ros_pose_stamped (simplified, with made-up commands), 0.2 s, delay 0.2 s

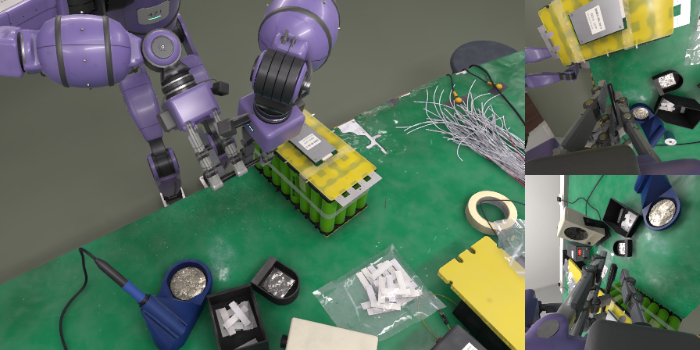R 674 -52 240, 70 11 -71, -70 -11 -71, 34. L 675 33 245, -26 -4 -97, 95 15 -26, 9. Camera 1231 -202 954, -57 24 -79, 44 90 -5
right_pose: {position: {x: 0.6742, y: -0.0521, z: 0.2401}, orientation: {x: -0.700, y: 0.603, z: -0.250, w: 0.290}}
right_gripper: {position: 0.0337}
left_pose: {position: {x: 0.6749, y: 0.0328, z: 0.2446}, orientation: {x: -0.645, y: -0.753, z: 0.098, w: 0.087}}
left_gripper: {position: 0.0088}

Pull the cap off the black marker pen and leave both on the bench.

right_pose: {position: {x: 0.6737, y: -0.0512, z: 0.2411}, orientation: {x: -0.700, y: 0.603, z: -0.250, w: 0.290}}
right_gripper: {position: 0.0079}
left_pose: {position: {x: 0.6748, y: 0.0330, z: 0.2446}, orientation: {x: -0.645, y: -0.753, z: 0.098, w: 0.087}}
left_gripper: {position: 0.0000}
